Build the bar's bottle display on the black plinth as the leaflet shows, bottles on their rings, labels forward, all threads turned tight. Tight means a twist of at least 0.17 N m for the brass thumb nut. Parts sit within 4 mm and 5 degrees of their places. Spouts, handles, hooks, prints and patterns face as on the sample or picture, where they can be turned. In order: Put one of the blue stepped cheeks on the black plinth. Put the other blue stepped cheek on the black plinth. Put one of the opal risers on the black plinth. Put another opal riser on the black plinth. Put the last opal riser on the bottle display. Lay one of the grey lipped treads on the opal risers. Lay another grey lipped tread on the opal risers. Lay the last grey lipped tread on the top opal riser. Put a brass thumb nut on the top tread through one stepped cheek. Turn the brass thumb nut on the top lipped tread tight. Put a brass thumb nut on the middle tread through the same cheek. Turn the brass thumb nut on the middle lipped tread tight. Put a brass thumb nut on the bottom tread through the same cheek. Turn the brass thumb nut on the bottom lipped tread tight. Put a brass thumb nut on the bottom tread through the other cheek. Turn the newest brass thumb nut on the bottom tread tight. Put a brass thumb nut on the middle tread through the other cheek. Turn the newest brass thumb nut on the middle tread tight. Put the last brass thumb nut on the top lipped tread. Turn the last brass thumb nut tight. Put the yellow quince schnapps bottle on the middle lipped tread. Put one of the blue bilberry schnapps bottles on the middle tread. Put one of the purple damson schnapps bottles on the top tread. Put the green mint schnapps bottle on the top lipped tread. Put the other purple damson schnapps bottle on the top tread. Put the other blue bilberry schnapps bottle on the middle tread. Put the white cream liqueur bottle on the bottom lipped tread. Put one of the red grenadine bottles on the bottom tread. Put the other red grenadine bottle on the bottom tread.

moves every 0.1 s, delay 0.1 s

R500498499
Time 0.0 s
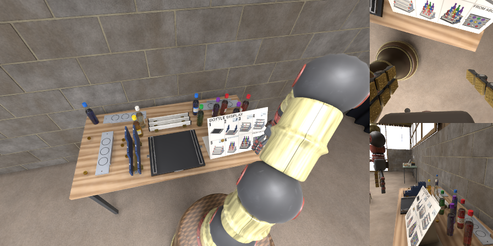C551 R610696370500600500586500550132e569549311

R496499499
R489500500500500500460
R477501502500501500460
R464502505500501500460
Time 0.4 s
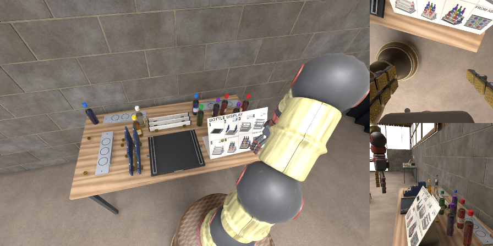C551 R606696370500600499586501550130e567549311

R452504508501501500460
R443506509501502500460
R439507509500502500460
R438506510500502501460
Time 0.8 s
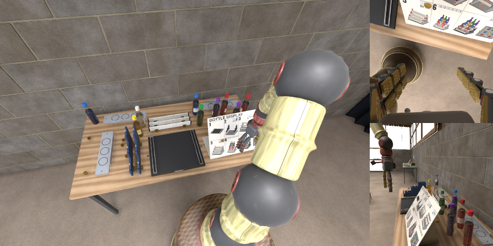C551 R586699374501600500588500548098e560548313

R439506510501503501460
R439506509501503501460
R438506509500503501461
R437506510500503501500
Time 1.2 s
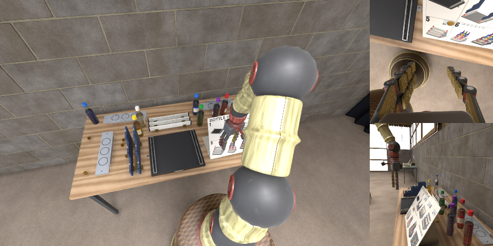C551 R560702378502600500590499544061e549548316

R437507510501503501500
R438506510501503502500
R438506510500504502500
R438506510500504501500
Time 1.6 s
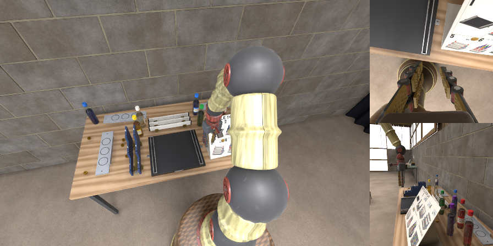C551 R534705383502600500592499540036e537551320

R438506510501503501500
R438506511501503501500
R438506510500504502500
R438506510500504502500
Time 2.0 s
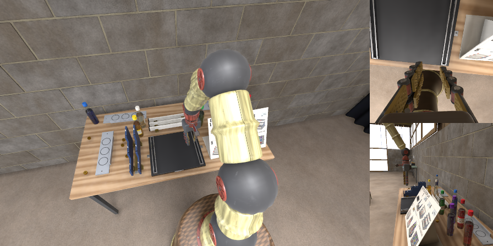C551 R508709387502600500594498535036e524555325

R438506511501504501500
R438506511501503501500
R438506511500503501500
R438506511500504501500
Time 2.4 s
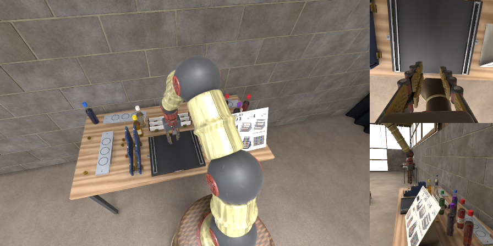C551 R482712392502600500595498530036e511561329

R438506511
R439506511501503502500
R440506511501503502500
R440506511500503501500
